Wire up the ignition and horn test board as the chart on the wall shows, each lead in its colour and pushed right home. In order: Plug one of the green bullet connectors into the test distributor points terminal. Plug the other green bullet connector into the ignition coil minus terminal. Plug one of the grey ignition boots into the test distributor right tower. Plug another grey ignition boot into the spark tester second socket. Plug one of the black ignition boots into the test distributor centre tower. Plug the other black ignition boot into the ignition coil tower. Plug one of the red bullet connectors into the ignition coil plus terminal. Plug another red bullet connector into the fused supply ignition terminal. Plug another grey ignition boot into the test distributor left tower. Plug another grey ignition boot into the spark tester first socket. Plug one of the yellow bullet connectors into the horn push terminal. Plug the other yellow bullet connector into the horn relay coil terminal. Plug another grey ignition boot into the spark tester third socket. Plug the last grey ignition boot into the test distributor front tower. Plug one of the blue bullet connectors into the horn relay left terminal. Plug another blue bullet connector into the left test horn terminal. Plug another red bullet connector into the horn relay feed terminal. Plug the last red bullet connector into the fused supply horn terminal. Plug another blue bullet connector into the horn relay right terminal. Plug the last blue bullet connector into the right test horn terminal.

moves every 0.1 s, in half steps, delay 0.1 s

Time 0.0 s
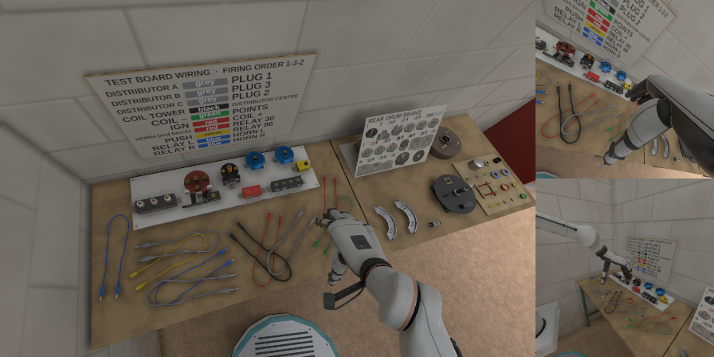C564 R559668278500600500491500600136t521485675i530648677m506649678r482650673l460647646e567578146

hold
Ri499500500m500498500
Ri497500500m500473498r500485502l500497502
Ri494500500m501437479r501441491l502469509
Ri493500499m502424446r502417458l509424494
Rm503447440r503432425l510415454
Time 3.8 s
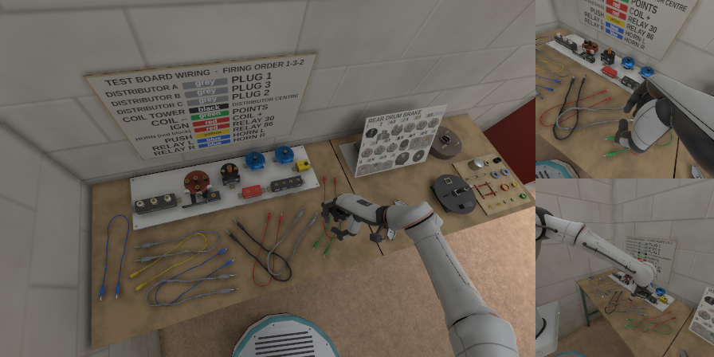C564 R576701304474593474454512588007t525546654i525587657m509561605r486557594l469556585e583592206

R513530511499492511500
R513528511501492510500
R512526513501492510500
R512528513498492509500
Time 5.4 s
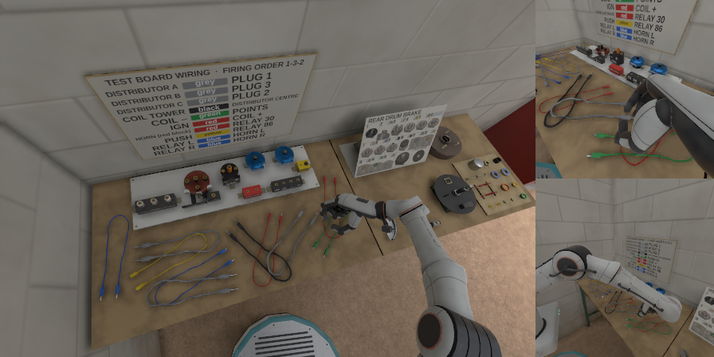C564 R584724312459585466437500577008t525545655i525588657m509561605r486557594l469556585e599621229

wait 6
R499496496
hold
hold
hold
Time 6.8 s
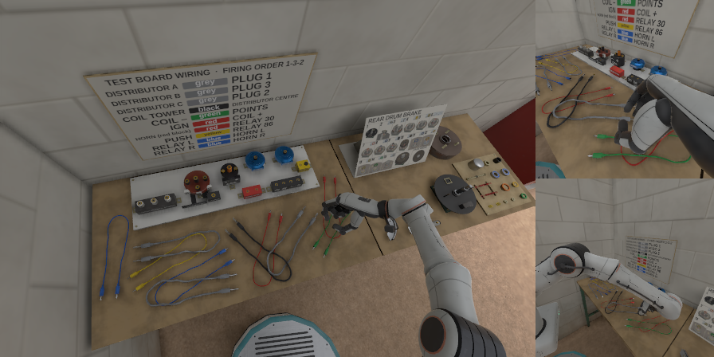C564 R584720311460585467435499576008t525545655i525588657m509561605r486557594l469556585e598619228

R516552439520472496500
R517560437522470496500
R516566439519472494500
R514566446517476495500
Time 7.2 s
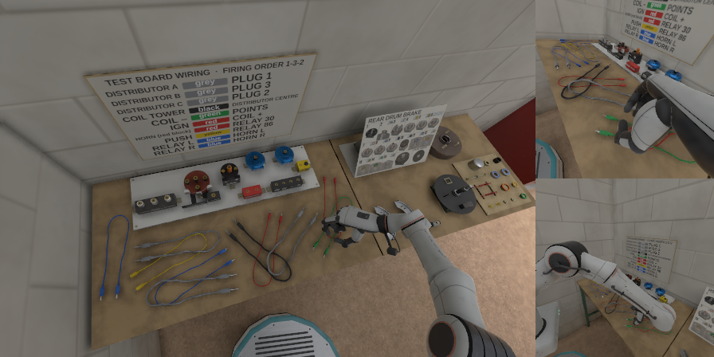C564 R588732299469591473421491561008t525545655i525588657m509561605r486557594l469556585e600617226

R509556464510484497500
R502540485
R499520498
hold
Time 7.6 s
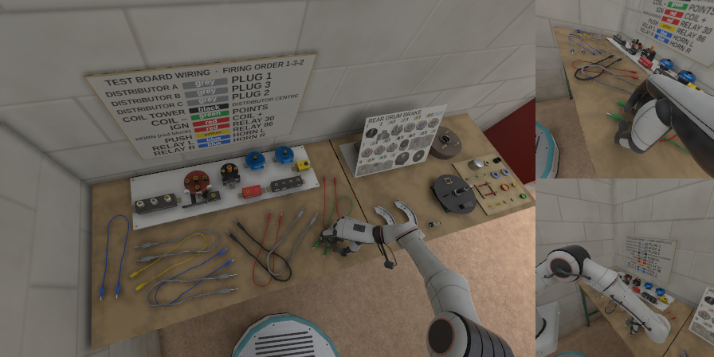C564 R590743293473593476415489552008t525545655i525588657m509561605r486557594l469556585e603620227

R498498499
hold
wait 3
R499498496
R495500495
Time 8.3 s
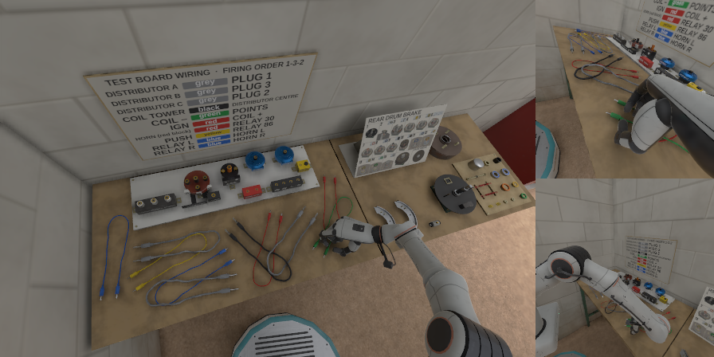C564 R590743293473593476415489552008t525545655i525588657m509561605r486557594l469556585e603620227

R491502492
R490504493499498498500
R490504493
R492504494
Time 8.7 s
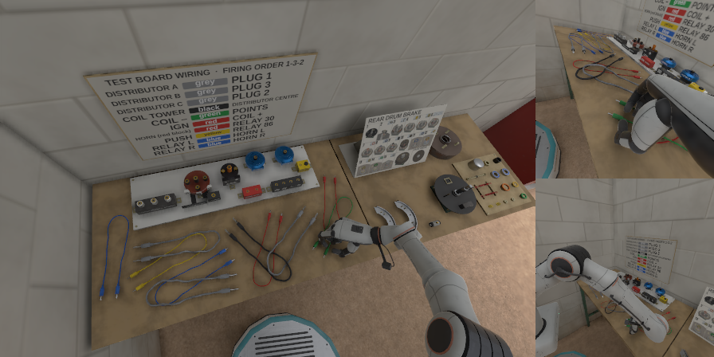C564 R589744292474593476415490552008t525545655i525588657m509561605r486557594l469556585e602620227

R494504493
R495506495
R497508497
R499510496
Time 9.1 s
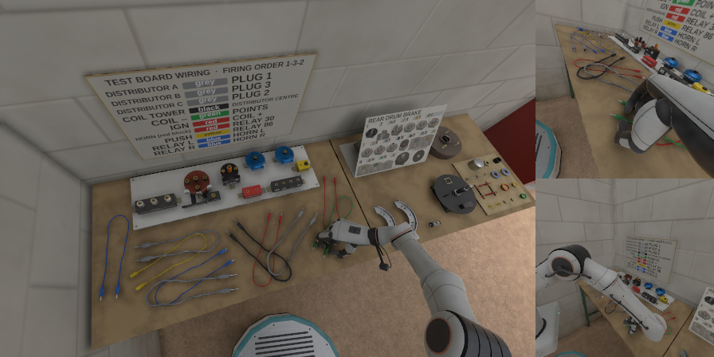C564 R587746291474593476415490552008t525545655i525588657m509561605r486557594l469556585e601620227

R499510498
R499508498
R499498498
hold
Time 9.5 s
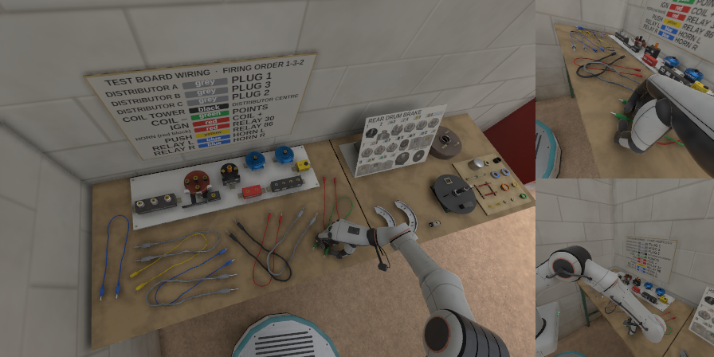C564 R587747291474593476415490552008t525546654i525588657m509561605r486557594l469556585e602621228

Rt499499501
R499498496t499499500
hold
hold
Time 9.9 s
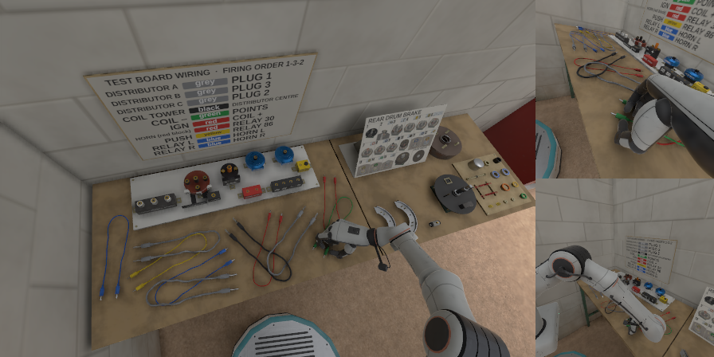C564 R587747291474593475415490552008t524545655i525588657m509561605r486557594l469556585e601620228

R499500498
R499502498
hold
hold
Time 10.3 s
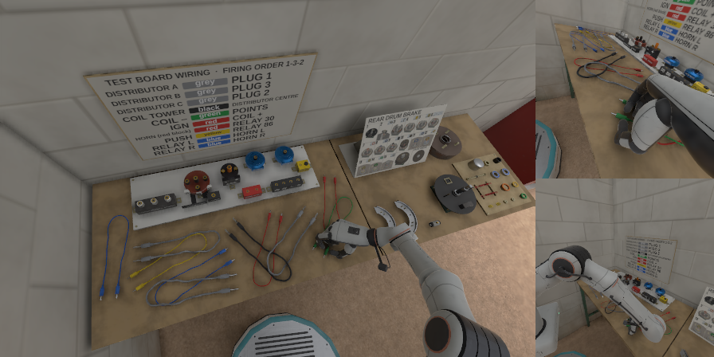C564 R587747291474593476415490552008t524545654i525588657m509561605r486557594l469556585e602620228

Rt500502501i501497500
Rt500504501i501495500
Ri501495500
Rt499504500i500495500
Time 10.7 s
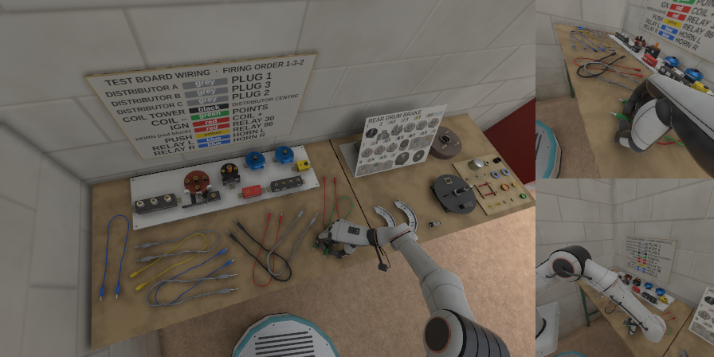C564 R587747291474594475415490552004t525548655i526585657m509561605r486557594l469556585e602620228

Rt499503500i500495500
Ri500495500
Rt500503500i501494499
Rt500503500i501494499
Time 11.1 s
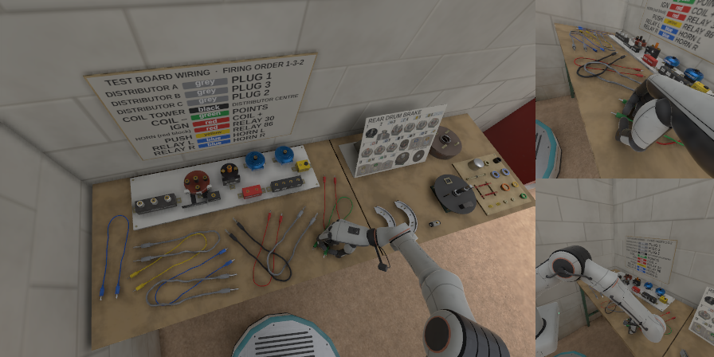C564 R587747291474593475415490552000t524551654i526579657m509561605r486557594l469556585e602620228

Rt500501499i500497498r500500499l501500499
Rt500502498i500497497m500501497r500500497l501500497
Rm500500496r500500496l501500496
Rt500504499i500496499m500500496r500500496
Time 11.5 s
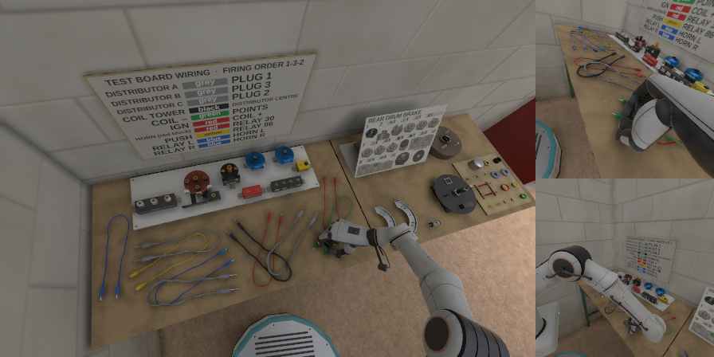C564 R587747291474593475415490552000t524551654i526577656m509562603r486557592l470556583e602620228

Rm500500497r500501497l500501498
hold
hold
R499478498
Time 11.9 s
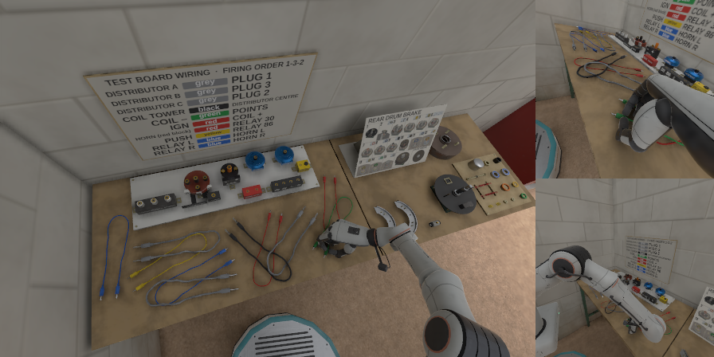C564 R587747291474593476415490552000t524551654i526577657m509562600r486558589l470557580e602620228

R498450501
R495414505501504496500t501505498i501496498m500500498r500500498l500500498
R490388509500510492500t501506498i501495498m500500497r500501497
R483374513501514487500t501507497i501494497m500500496r500501497l500501497
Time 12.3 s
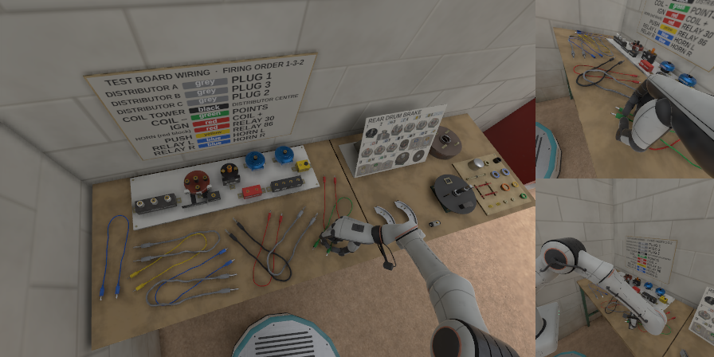C564 R587734292476594477416492554000t524551654i526577657m509562599r486558587l469557579e599614224

R477374515499518484500t501508497m500500496r499501497l501501497
R477374515499520484500i501493496
R477374513502520485500t501509496i501492496
R478376510504520484500m500501499r500501499
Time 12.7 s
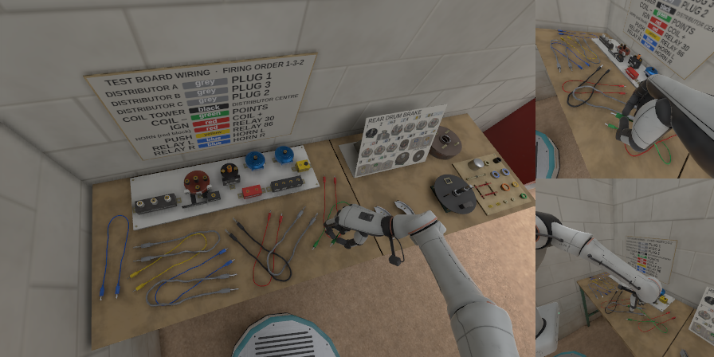C564 R583707295484597480424501565000t524552655i526577657m509562594r486559584l469558576e589596210

R476376509504520484500t501510496i502491495
R475374507504520484500t501510495m500501499r500501498l500500499
R474374505506522484500t501511495i502490494m500500499
R474374503508522483500
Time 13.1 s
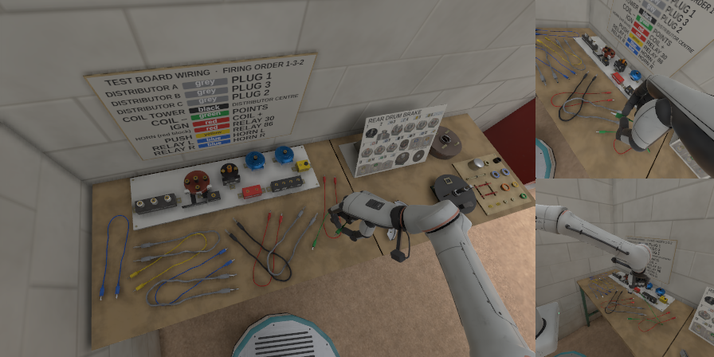C564 R578680298493599485436507577000t525552655i526577657m509563593r486560583l469558575e579585194

R473376501510522483500t502512494i502489493m500500498r500501498l501501498
R475376501510522483500
R473374499512524484500t502513494i503488493m500501498l500501498
R472376498514526484500
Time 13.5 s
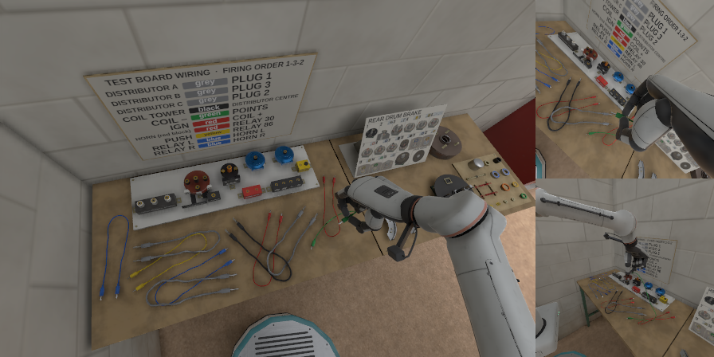C564 R573653299504600493452508587000t525552655i526577657m509563591r486560581l469559573e571579178

R471376494514524484500
R473376493515522485500m500500499r499501499
R475378493513518488500
R479396493509512493500
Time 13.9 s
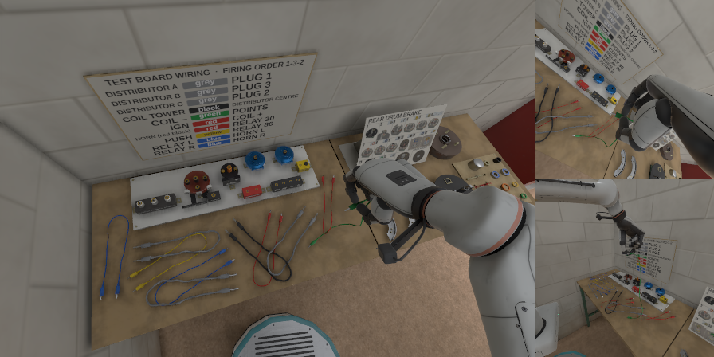C564 R568626299514599503469502595000t525553655i528577658m509564590r486561580l469559573e568577166

R482416495
R482434497499500498500
R480442497
R468454497498494501500
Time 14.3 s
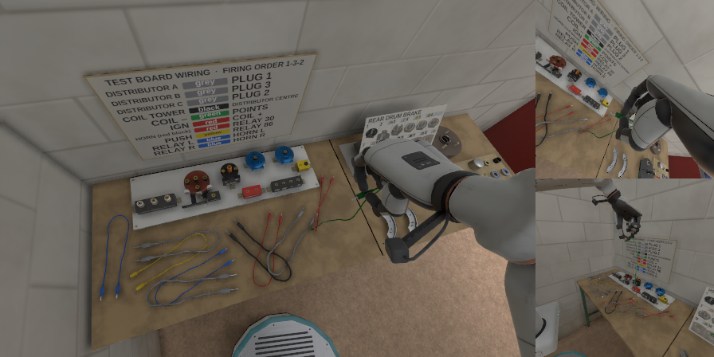C564 R563609298517598505473500596000t525553655i528577658m509564589r485561580l469559572e567577166

R455464494498492501500t501511494m500500499
R446478493496490499500t502510495i500490494
R441486490496488501500t501509495i499491495r500500499
R439494490498488501500t501510495i500490495
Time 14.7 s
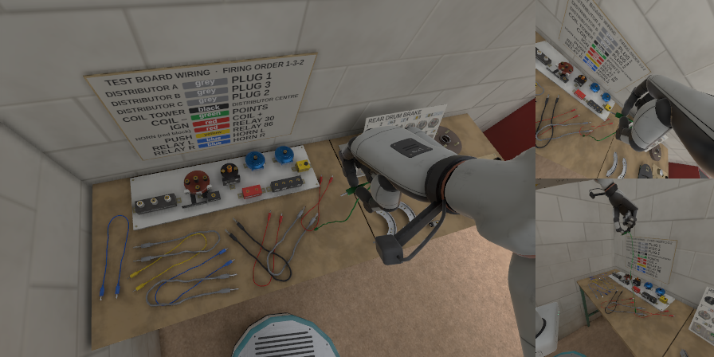C564 R553602297517598504467502594000t525552655i527577657m510564589r485561580l469559572e566577170

R433496490498486501500t501509496i501491496
R411494486496482501500t501508496i501493496
R389492484496480501500t501507497i501494497
R379488483496478501500t501506497
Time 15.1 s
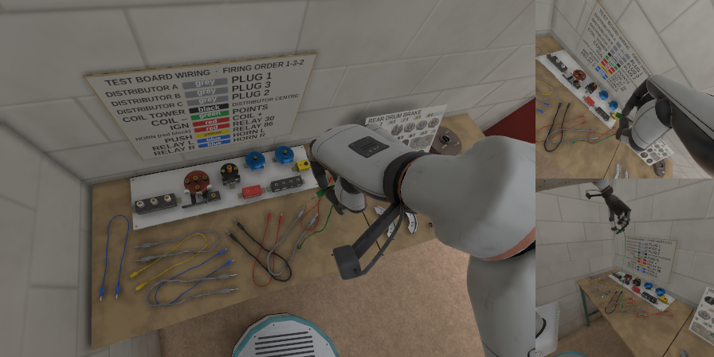C564 R535601294517598504456504590000t525552655i526577658m510564589r485561579l469559572e565578172

R379486483496476501500t501507497
R378488481496476501500t502508496i502493496
R377492477499476502500t502510495i502492495
R379492476499478502500t502511495i502490495
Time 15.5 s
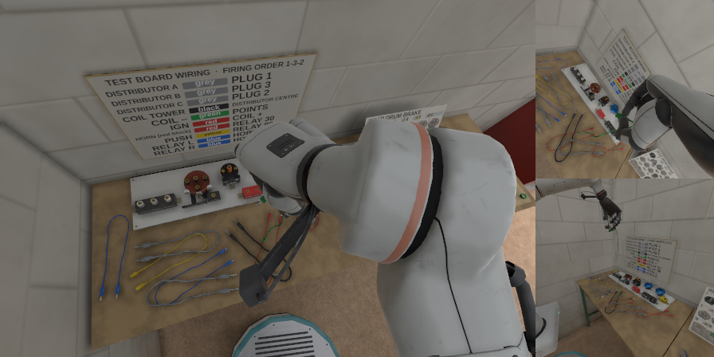C564 R508598290517598505441507581000t525552655i527577658m510564589r485561579l469559572e559579179

R381490476499478502500t501512494i501489494
R380494474499478504500t502513493i502488493
R382498471501476504500
R382496471501476504500
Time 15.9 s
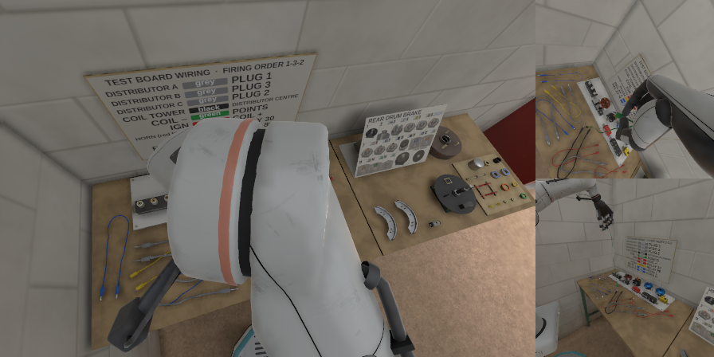C564 R482597285516598507429507570000t525552655i526577658m510564589r485561579l469559572e550583186

R385496470502478506500
R408496476504482505500
R432492482504486505500
R443492483504488505500
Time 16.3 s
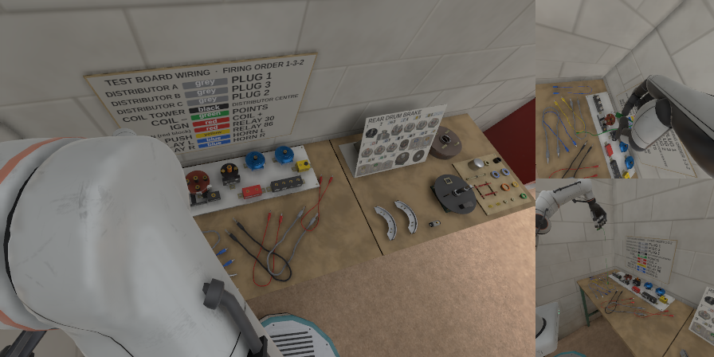C564 R459597279514598511419504558000t525552655i527577658m510564589r485561579l469559572e538588193

R449496483503490503500
R470498488
Rt501511494i501490494
Rt501510495i501491495
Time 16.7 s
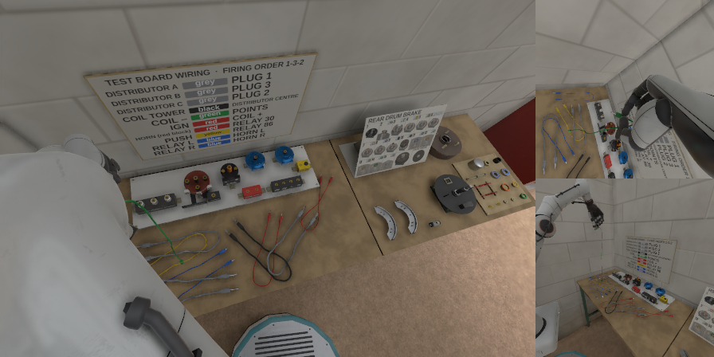C564 R449596277512598514416503554000t525552655i527577658m510564589r485561579l469559572e531593196

Rt501506497i501495497r500501499
hold
R501498498
R497498497501498502500
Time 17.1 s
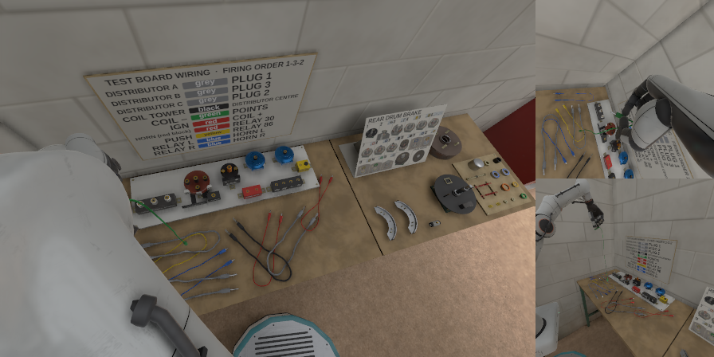C564 R449596277511598513416502554000t525552655i527577657m510564589r486562579l469559572e532592196

R476506490501494502500
R460516484502492501500
R463534488502492501500t501507497i500494497
R482546495
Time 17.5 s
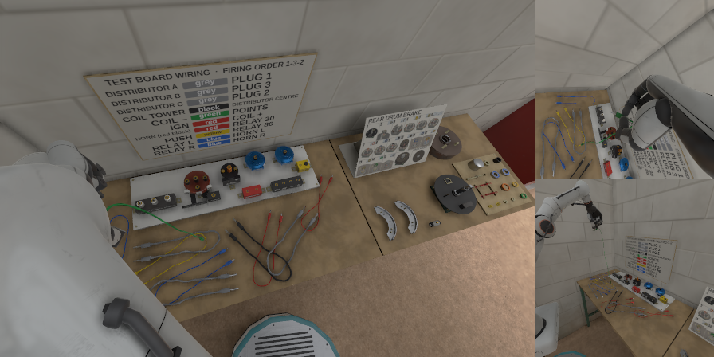C564 R443599275510598515413501550000t525552655i527577657m510564589r486562579l469559572e530593195

R496556501501498504500t501508496i501493496
R504560505t502510495i502492496
R507562510501502502500t502511495i502490495
R509568516497506503500t502512494i502489494
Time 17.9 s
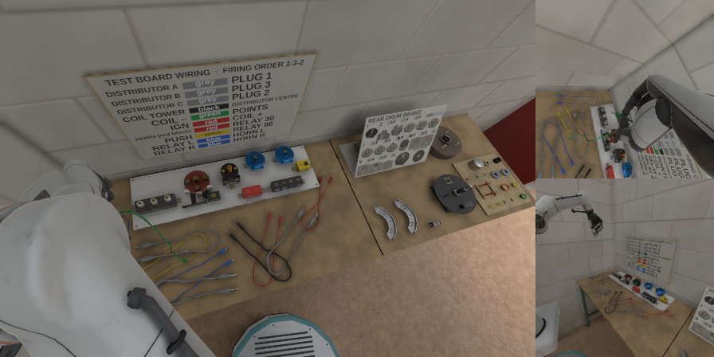C564 R442612276509598515413501549000t525552655i527577658m510564589r486562579l469559572e536588189

R513588523488516508500t502513493i502488493
R520598527479526512500t502512494i502489494
R523584529471536515500t502513493i502488493
R523560529468542518500
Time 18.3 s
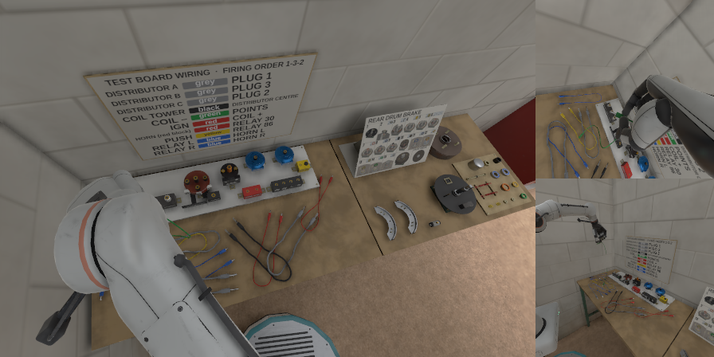C564 R444632280505600502420503561000t525552655i526577658m510564589r486562579l469559572e539587189

R520544527466544518500
R520536527465546516500
R518532528465546514500
R518530526467544516500
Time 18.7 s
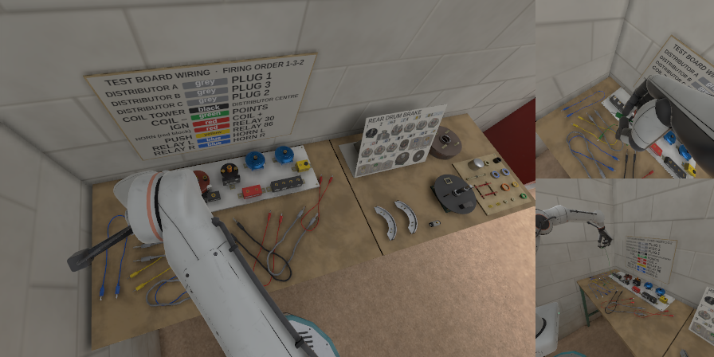C564 R446641286488596476444514582000t525552655i526577657m510564589r486562579l469559572e539589195

R518532526467544516500
R520532526465544514500
R518536526465544514500
R520540526465542516500
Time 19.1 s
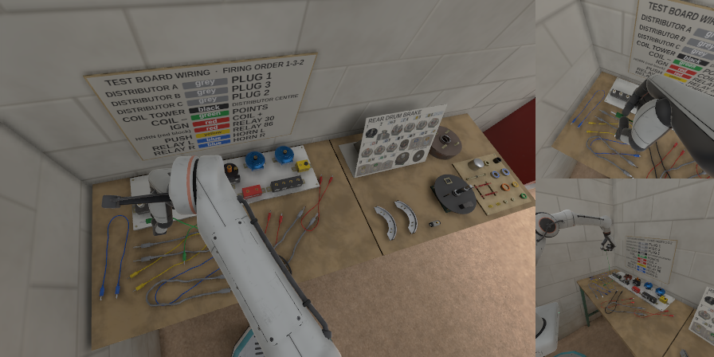C564 R449648291467585458471533590000t525552655i526577657m510564589r486562579l469559572e540592201

R519544524465542516500
R519544524463544515500
R519546522463542515500
R521546523463542515500
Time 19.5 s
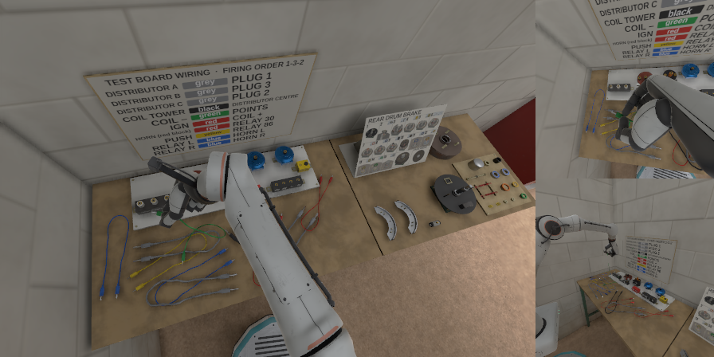C564 R451657296443567452495556583000t525552655i526577657m510564589r486562579l469559572e542594206

R521546521463544515500
R519544522463544515500
R518542520462542513500
R516540520462542513500
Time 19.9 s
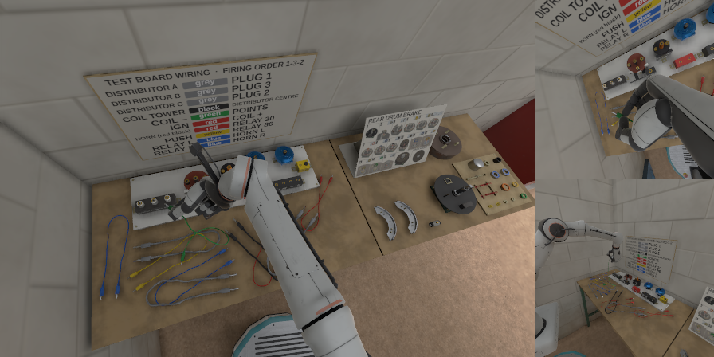C564 R453666302421545458511577562000t525553655i526577657m510564589r486562579l469559572e544597211

R516540520462542513500
R516538520462542511500
R514538521462542511500
R514536519462542513500
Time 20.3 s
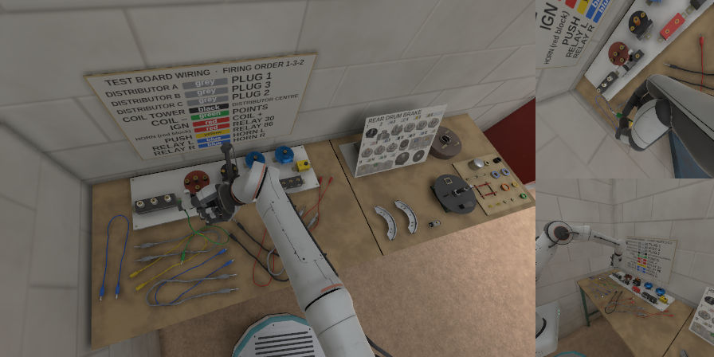C564 R455674308407527475519593531000t525553654i526577657m510564589r486562579l469559572e546600215

R513536517462542513500
R513536517462542513500
R512536520462542513500
R511536518460542513500
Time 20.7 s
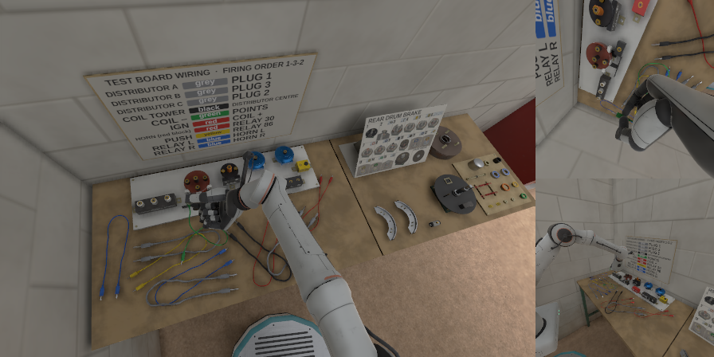C564 R457682314401514501514599497000t525553655i526577657m510564589r486562579l469559572e547602218

R511534518461540515500
R511536518461540515500
R511536518461540517500
R513538517461542517500
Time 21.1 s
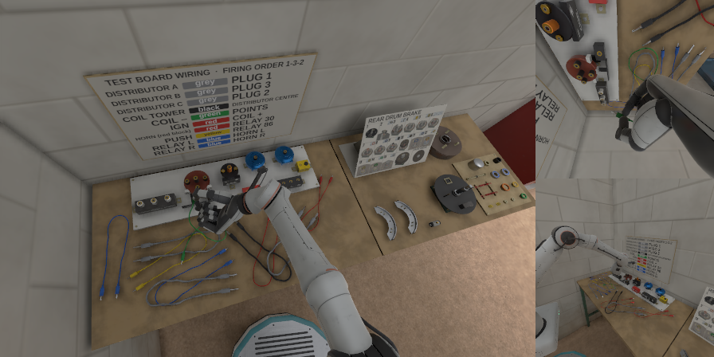C564 R459690320404508528497594465000t525552655i526577657m510564589r486562579l469559572e548605221

R511538518464540519500
R509536518464540521500
R510536520463540523500
R508532521465540524500
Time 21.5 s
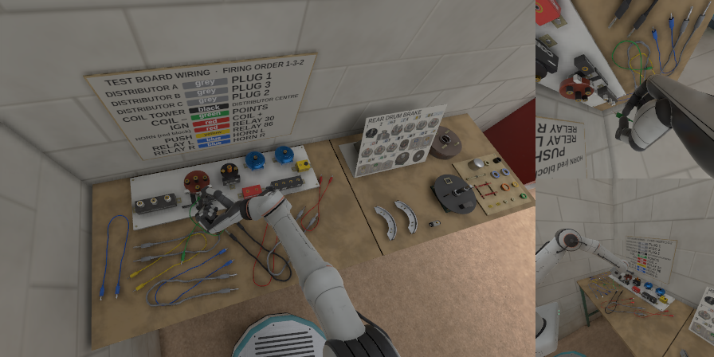C564 R461699326416507554470578445000t525552655i526577657m510564589r486562579l469559572e548607224

R504526522468540526500
R502524522466540526500
R503520524466540528500
R503520524468540528500
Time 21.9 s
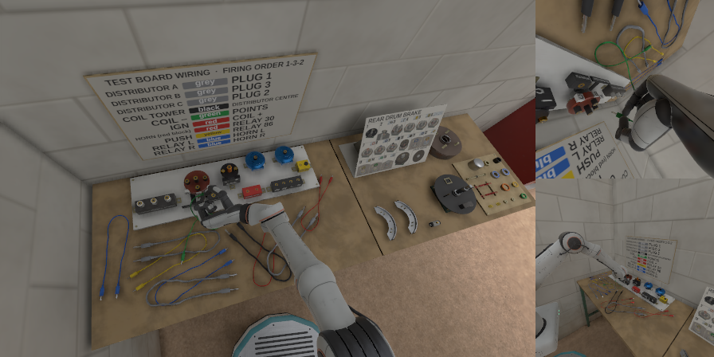C564 R463705333435510575439553441000t525552655i526577657m510564589r486562579l469559572e546611226

R503520524469540530500
R505520526471540529500
R509524524471540529500
R510528522470540532500
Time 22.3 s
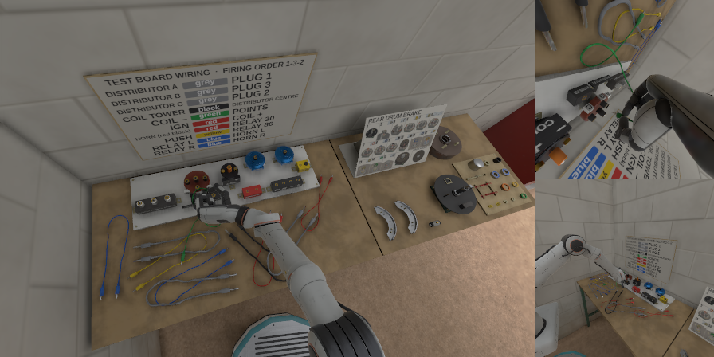C564 R464711339457519588415524454000t525552655i526577657m510564589r486562579l469559572e544614228

R512536521470540532500
R512544521474536526500t501512494i503487493
R509544518482526518500
R505538511493514510500
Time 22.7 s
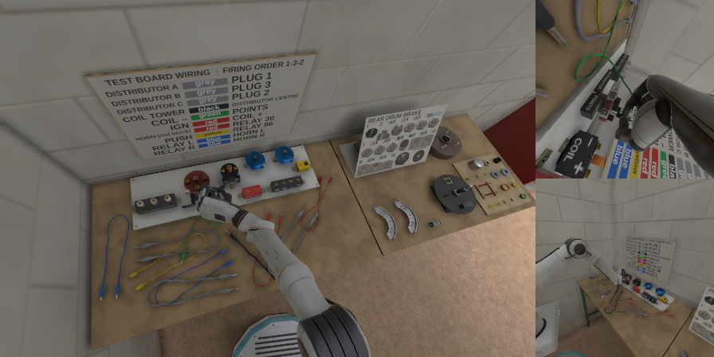C564 R468721345477533592403496477000t526552655i527577657m510564589r486562579l469559572e540619230

R503520503499506504500
hold
hold
Rt500509496i500490495
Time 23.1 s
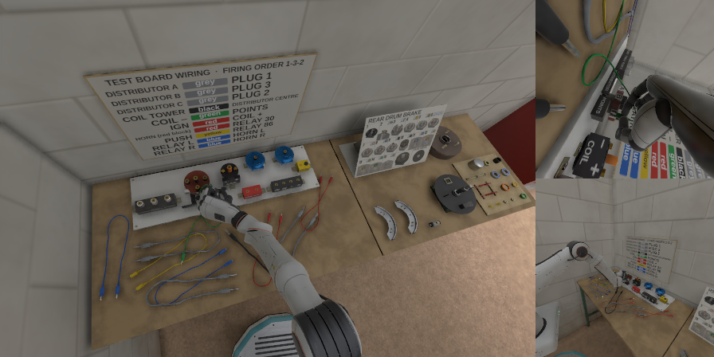C564 R468725346480534592402493482000t526552655i528577657m510564589r486562579l469559572e539623232

R502496499500500500500t499506497i499493496
hold
hold
hold
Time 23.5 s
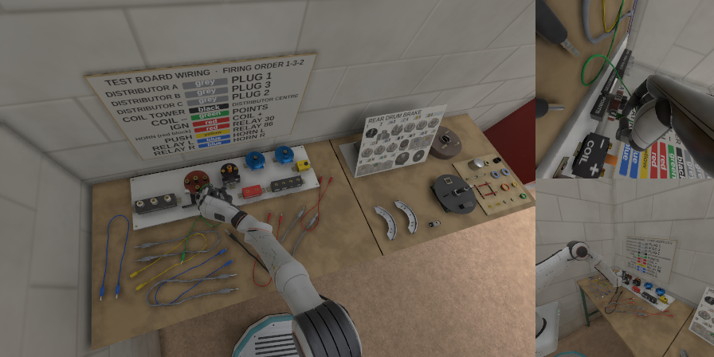C564 R468725346480534592402493482000t525552655i526577657m510564589r486562579l469559572e539623232

hold
hold
hold
R504498499
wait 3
R501498496
R500500494501500498500
